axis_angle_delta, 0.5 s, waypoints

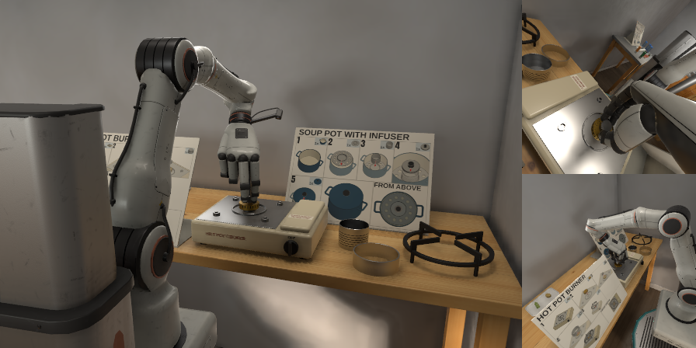R 500 -97 119, 1 -1 -100, -97 -26 0, 19, tips 20 42 176, 34 82 178, 9 84 177, -14 59 81, -31 59 73. Base. Camera -534 -368 451, 94 22 -25, 22 -97 0

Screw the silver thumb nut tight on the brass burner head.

position: 0.1 0.1 0.2; rotation: 0.02 0.00 -1.00 58.1; gripper: 0.4; thumb: 0.2 0.8 -0.2; index: -0.1 -0.5 -0.2; middle: 0.0 -0.4 -0.2; ring: 0.0 0.2 -0.2; little: 0.0 0.0 -0.1
base: 0.0 0.0 0.0
